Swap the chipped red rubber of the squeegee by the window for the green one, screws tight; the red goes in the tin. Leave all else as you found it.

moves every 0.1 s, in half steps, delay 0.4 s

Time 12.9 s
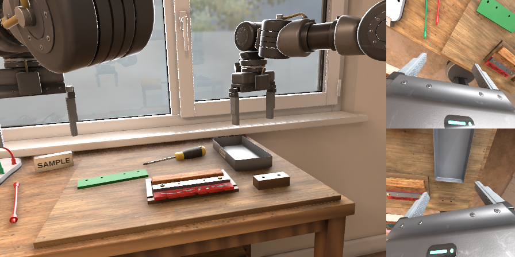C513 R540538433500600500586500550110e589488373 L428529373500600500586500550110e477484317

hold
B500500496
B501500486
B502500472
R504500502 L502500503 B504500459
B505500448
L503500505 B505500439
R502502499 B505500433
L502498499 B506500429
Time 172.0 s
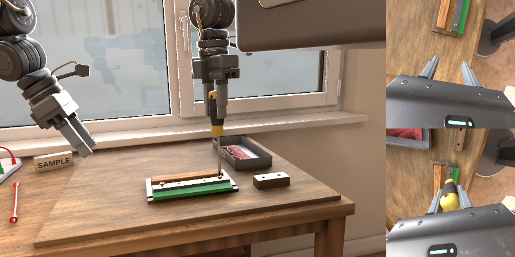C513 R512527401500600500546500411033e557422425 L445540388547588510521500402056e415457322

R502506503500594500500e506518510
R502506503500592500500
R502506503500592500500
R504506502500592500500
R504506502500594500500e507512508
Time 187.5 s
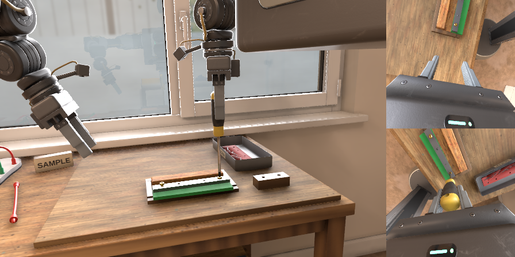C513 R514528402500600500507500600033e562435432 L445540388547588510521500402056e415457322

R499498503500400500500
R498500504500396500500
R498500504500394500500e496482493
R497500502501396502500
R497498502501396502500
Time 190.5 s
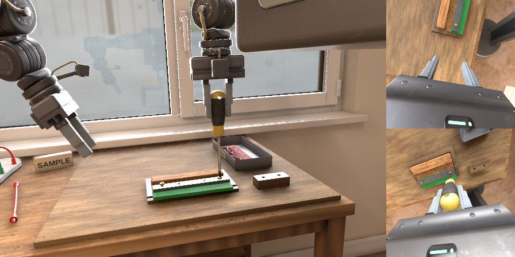C513 R513528401500600500599500512033e555415420 L445540388547588510521500402056e415457322

R498506504500608500500
R499506503500608500500
R499506503500610500500e509522516
R500506504500608500500
R500506504500608500500
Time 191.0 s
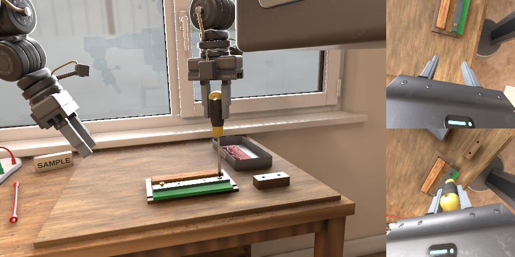C513 R513528401501600500582500443033e555419423 L445540388547588510521500402056e415457322

R500506504500608500500
R500506504500608500500e506520510
R502506503500608500500
R502506503500606500500
R504506502500606500500
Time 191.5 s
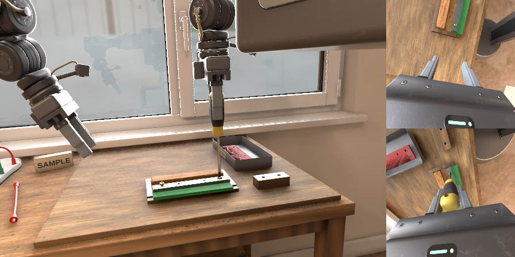C513 R512528402500600500501500400033e557424426 L445540388547588510521500402056e415458322

R504506502500606500500e510520513
R504506502500608500500e508512509
R504506502500610500500e506506506
R505506502500610500500
R504506500500608500500
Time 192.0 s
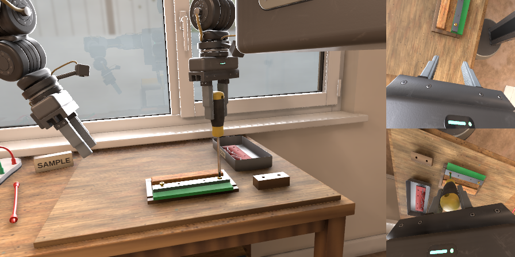C513 R513528403500600500420500440033e559429429 L445540388547588510521500402056e415458322

R504506500500606500500
R504506500500608500500e504520507
R503506498500608500500
R503506498500608500500e500500500
R503506498500608500500e499494498
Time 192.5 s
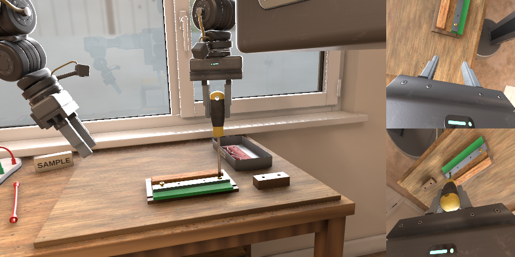C513 R514528403500600500405500531033e561432431 L445540388547588510521500402056e415458322

R502506496500608500500
R501506497500600500500
R502506499498564501500
R500504500498526501500
hold
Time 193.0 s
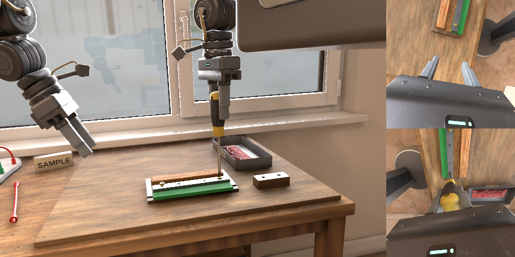C513 R514528402500600500469500595033e561434431 L445540388547588510521500402056e415458322

R500504500
R500504500500502500500
hold
hold
R500496500500496500500
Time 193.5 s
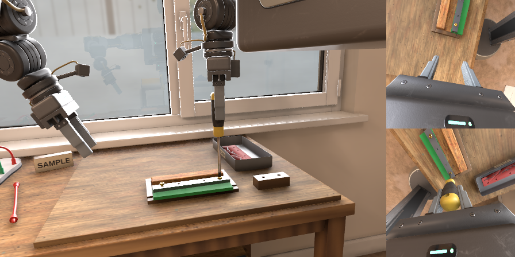C513 R514528402500600500507500600033e562436432 L445540388547588510521500402056e415457322

R500490500500486500500
R501488502500452500500e500480496
R501494502500418500500e500478496
R499498503500400500500
R498498504500396500500
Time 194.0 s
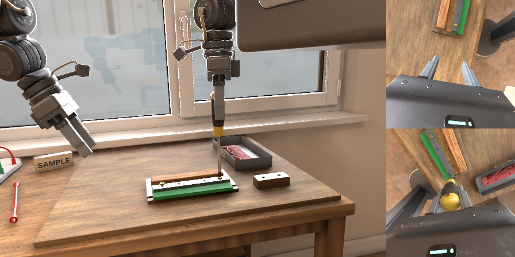C513 R514528402500600500505500600033e562436432 L445540388547588510521500402056e415457322

R498500504500396500500e496482493
R498500504500396500500
R497498502500396500500
R497498499500396500500e495480491
R497500499499394503500
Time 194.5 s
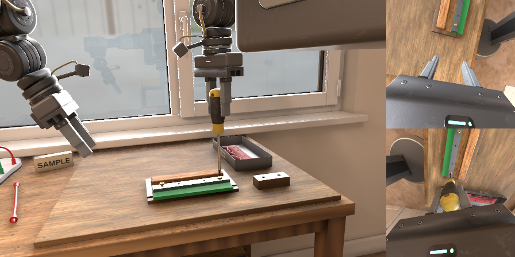C513 R514527403500600500434500575033e561431431 L445540388547588510521500402056e415457322

R497500499499396503500
R497500499500396500500e491480489
R496498498500396500500
R496498498500396500500
R498500497500394500500
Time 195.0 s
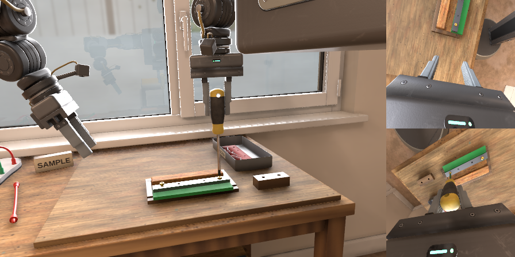C513 R513527403500600500400500491033e560427429 L445540388547588510521500402056e415458322

R499500498500396500500e491478484
R499498498501396502500
R500498496500394500500
R502498495500394500500
R502500495500396500500
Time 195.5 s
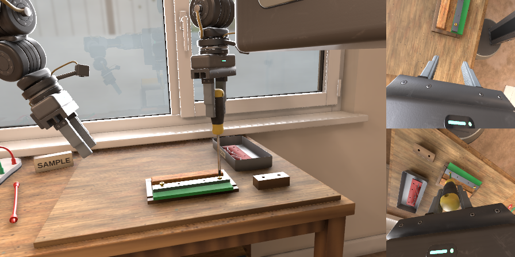C513 R512527402500600500448500415033e558423426 L445540388547588510521500402056e415457322

R501500497500396500500e491480484
R501500497498396501500
R502500496498396501500e497492495
R503500498500396500500e501500502
R504500500500396500500
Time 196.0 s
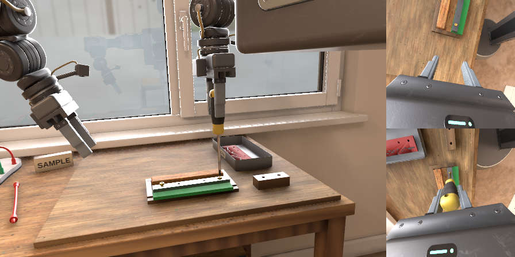C513 R512527401500600500538500408033e556418423 L445540388547588510521500402056e415458322

R504502500500396500500
R504502500500402500500e502504503
R503508498500438500500
R502514499500474500500
hold
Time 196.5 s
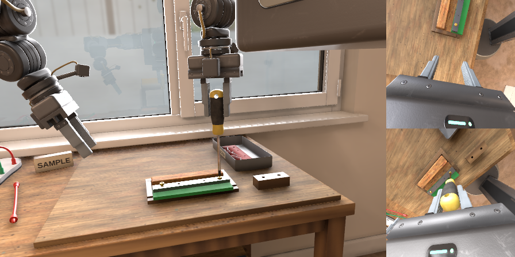C513 R513527401500600500597500476033e555416421 L445540388547588510521500402056e415457322

R500508500
hold
hold
R500508500500536500500
R498508501500570500500
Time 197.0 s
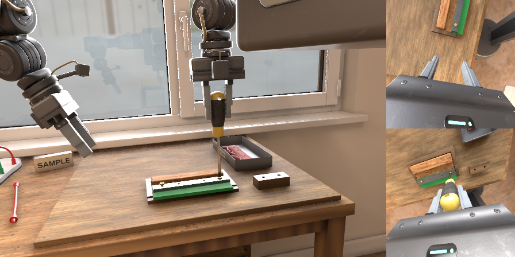C513 R513528401500600500599500514033e555417421 L445540388547588510521500402056e415457322

R498508501500586500500
R499508503498588501500
R499508503498588501500
R498508501500588500500
R498508501500588500500
